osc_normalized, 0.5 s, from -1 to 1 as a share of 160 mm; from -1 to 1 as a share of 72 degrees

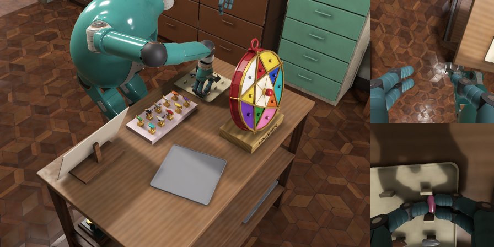R 473 -29 5, 0 0 -100, -18 -98 0, 7, tips 0 -13 129, 12 11 130, -12 11 131. L 362 379 211, 0 -1 -100, 2 -100 1, 60, tips 0 39 145, 12 -38 146, -12 -38 146. Base. Camera 1063 -1255 1090, -35 64 -68, 87 50 2

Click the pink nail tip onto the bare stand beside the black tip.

[-0.001, 0.000, 0.056, 0.000, 0.000, 0.000, 1.00, 0.000, 0.000, 0.000, 0.000, 0.000, 0.000, 0.000, 0.000, 0.000, 0.000, 0.000, 0.000, 0.000, 0.000, 0.000, 0.05, 0.000, 0.000, 0.000, 0.000, 0.000, 0.000, 0.000, 0.000, 0.000, 0.000, 0.000, 0.000]
